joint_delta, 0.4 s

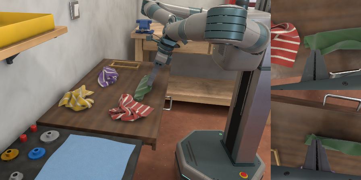R joints 100 9 -95 125 -99 94 -53, 472 22 895, 34 -7 -94, 21 98 0, 2. L joints 116 51 -116 136 77 -68 75, 517 220 895, 33 -8 -94, -21 -98 1, 2. Torso joints 594. Base. Camera 594 1178 1333, -1 -89 -45, -100 1 1

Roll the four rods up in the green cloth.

R479476468525452508553498 L461513487543405500556498
